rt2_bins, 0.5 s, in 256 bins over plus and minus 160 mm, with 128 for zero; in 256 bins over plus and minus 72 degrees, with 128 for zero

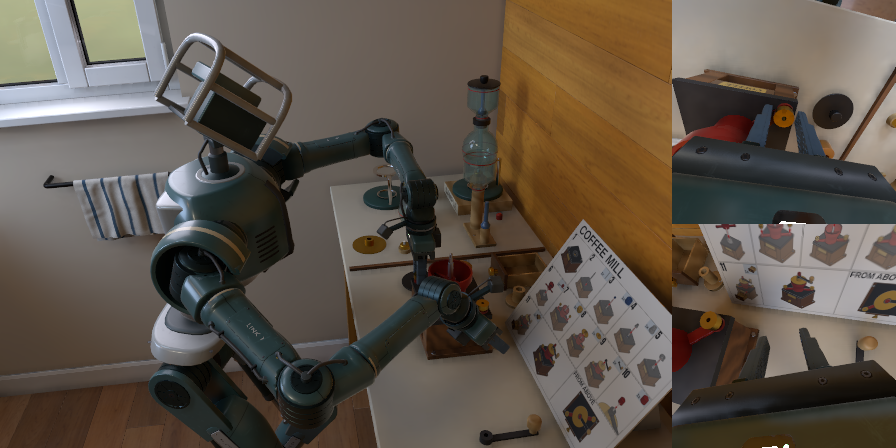R 589 -114 114, 52 38 -77, 60 -80 1, 43. L 433 96 118, 0 0 -100, -22 98 0, 33. Base. Camera 485 -1078 933, -17 85 -50, 98 17 -6

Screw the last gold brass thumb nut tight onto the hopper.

0 128 128 128 128 128 128 156 128 128 128 128 128 124 255 128 128 128
